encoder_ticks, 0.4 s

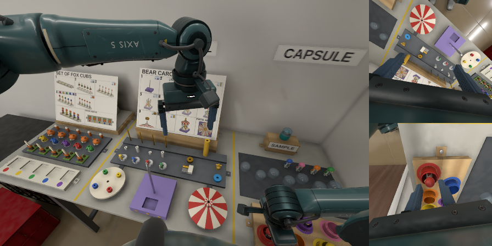R joints 40 72 -89 137 -138 86 -7, 214 -310 69, -4 -25 -97, 98 -18 1, 35. L joints 111 1 -96 83 -69 87 -100, 409 -76 361, 0 0 -100, 0 100 0, 110. Torso joints 495. Base. Head -10 40. Camera 113 -15 629, 75 -13 -64, -17 -98 0
2507,2872,1033,3605,472,3025,1973,35,3309,2063,957,2995,1266,3043,915,110,495,0,0,2048,1934,2503

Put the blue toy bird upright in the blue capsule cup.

2574,2954,1096,3534,594,2978,1793,35,3309,2063,957,2994,1266,3043,914,110,495,0,0,2048,1933,2503
